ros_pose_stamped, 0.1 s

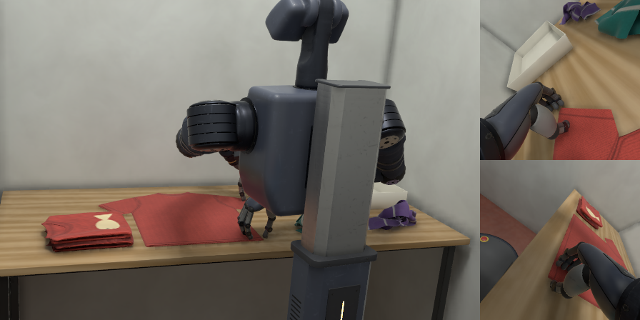R 277 -18 15, 1 0 -100, 11 99 1, 31, tips 15 24 125, 21 69 125, 4 69 125, -12 71 122, -28 73 109. L 586 -142 15, 0 0 -100, 10 100 0, 32, tips 15 -23 124, 21 -70 125, 4 -70 125, -12 -71 122, -27 -73 109. Base. Camera -1074 692 610, 88 -41 -24, -41 -91 7
right_pose: {position: {x: 0.2774, y: -0.0177, z: 0.0154}, orientation: {x: 0.053, y: 0.999, z: 0.003, w: 0.003}}
right_gripper: {position: 0.0307}
right_thumb: {thumb_x: 0.0151, thumb_y: 0.0236, thumb_z: 0.1246}
right_index: {index_x: 0.0207, index_y: 0.0691, index_z: 0.1253}
right_middle: {middle_x: 0.0041, middle_y: 0.0694, middle_z: 0.1250}
right_ring: {ring_x: -0.0124, ring_y: 0.0707, ring_z: 0.1217}
right_little: {little_x: -0.0276, little_y: 0.0732, little_z: 0.1092}
left_pose: {position: {x: 0.5860, y: -0.1415, z: 0.0152}, orientation: {x: 0.049, y: 0.999, z: 0.001, w: 0.001}}
left_gripper: {position: 0.0321}
left_thumb: {thumb_x: 0.0148, thumb_y: -0.0234, thumb_z: 0.1240}
left_index: {index_x: 0.0209, index_y: -0.0705, index_z: 0.1251}
left_middle: {middle_x: 0.0041, middle_y: -0.0704, middle_z: 0.1249}
left_ring: {ring_x: -0.0124, ring_y: -0.0708, ring_z: 0.1217}
left_little: {little_x: -0.0275, little_y: -0.0732, little_z: 0.1092}
base: {forward: 0.0000, left: 0.0000, turn_left: 0.000}

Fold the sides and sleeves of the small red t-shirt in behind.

right_pose: {position: {x: 0.2774, y: -0.0180, z: 0.0123}, orientation: {x: 0.053, y: 0.999, z: 0.012, w: -0.001}}
right_gripper: {position: 0.0216}
right_thumb: {thumb_x: 0.0151, thumb_y: 0.0296, thumb_z: 0.1246}
right_index: {index_x: 0.0207, index_y: 0.0647, index_z: 0.1258}
right_middle: {middle_x: 0.0041, middle_y: 0.0654, middle_z: 0.1255}
right_ring: {ring_x: -0.0124, ring_y: 0.0657, ring_z: 0.1217}
right_little: {little_x: -0.0276, little_y: 0.0682, little_z: 0.1092}
left_pose: {position: {x: 0.5863, y: -0.1402, z: 0.0121}, orientation: {x: 0.049, y: 0.999, z: 0.000, w: 0.000}}
left_gripper: {position: 0.0248}
left_thumb: {thumb_x: 0.0148, thumb_y: -0.0273, thumb_z: 0.1240}
left_index: {index_x: 0.0209, index_y: -0.0664, index_z: 0.1251}
left_middle: {middle_x: 0.0041, middle_y: -0.0664, middle_z: 0.1249}
left_ring: {ring_x: -0.0124, ring_y: -0.0658, ring_z: 0.1217}
left_little: {little_x: -0.0275, little_y: -0.0682, little_z: 0.1092}
base: {forward: 0.0001, left: 0.0000, turn_left: 0.000}
